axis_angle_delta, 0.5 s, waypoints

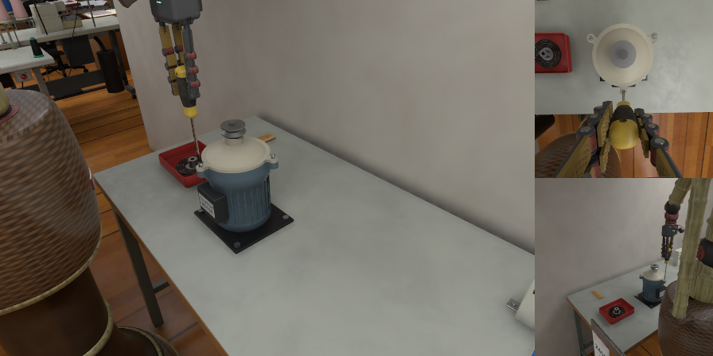R 427 -103 381, 0 0 -100, 25 -97 0, 31. Base. Camera 278 -806 623, 33 76 -55, 90 -43 -5

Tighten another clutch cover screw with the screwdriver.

position: 0.0 0.2 0.0; rotation: 0.01 0.00 1.00 67.4; gripper: 0.0
base: 0.0 0.0 0.0
